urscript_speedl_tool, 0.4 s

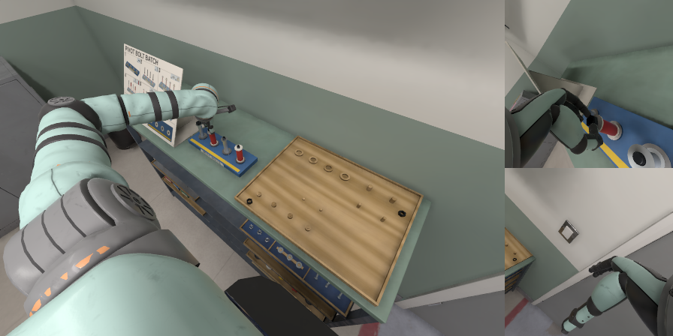R 506 75 -24, 0 100 0, 64 0 76, 81, tips 13 -10 103, 18 89 104, 3 90 105. L -184 488 585, 0 100 -1, 46 -1 -89, 8, tips 14 -24 91, 15 -51 92, 6 -37 62. Base. Head 40 47. Camera 582, -4 77 63, 100 6 0

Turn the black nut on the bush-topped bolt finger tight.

speedl(in_tool([0.000, 0.000, 0.000, 0.00, 0.00, 0.00]), a=5) # right
rq_move(0) # right
set_thumb([0.000, 0.000, 0.000]) # right
set_index([0.000, 0.000, 0.000]) # right
set_middle([0.000, 0.000, 0.000]) # right
speedl(in_tool([0.001, 0.000, 0.003, 0.00, -0.01, 0.70]), a=5) # left
rq_move(255) # left
set_thumb([0.003, -0.016, -0.003]) # left
set_index([0.001, 0.008, -0.002]) # left
set_middle([0.000, 0.000, -0.011]) # left
set_base([0.000, 0.000, 0.000])
set_head([0.00, 0.00])
